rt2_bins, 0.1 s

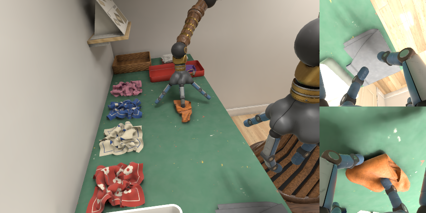R 652 -119 29, 2 23 -97, 9 97 23, 61, tips 0 -40 179, 146 0 158, 0 41 179, -143 0 160. L 502 555 238, 0 0 -100, -97 -24 0, 35, tips 0 27 179, 146 0 157, 0 -27 179, -146 0 158. Base. Camera 788 893 644, -1 -85 -52, -99 7 -10

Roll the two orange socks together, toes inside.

0 128 129 128 128 128 128 202 128 132 128 128 128 128 128 125 128 128 128 128 128 128 128 128 128 128 209 128 128 128 128 128 128 128 128 128 128 128 128 128 128 128
